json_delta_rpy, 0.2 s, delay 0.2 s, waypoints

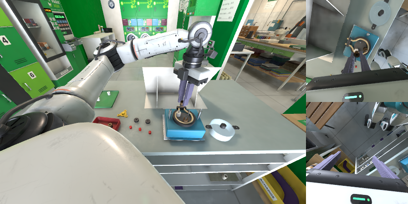R 397 -333 1138, 0 0 -100, 0 100 0, 128. L 475 243 1031, 1 0 -100, -20 -98 0, 20. Base. Head 48 39. Camera 128 63 1323, 52 58 -63, 74 -67 0

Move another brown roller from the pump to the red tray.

{"right": {"position": {"x": -0.3, "y": 0.4, "z": 0.3}, "rotation": {"roll": -0.1, "pitch": 0.0, "yaw": 0.0}}, "left": {"position": {"x": -77.4, "y": 66.0, "z": 0.8}, "rotation": {"roll": -0.2, "pitch": 0.5, "yaw": -0.3}, "grip": 0.08}, "base": {"forward": -0.3, "left": 0.0, "turn_left": 0.0}}
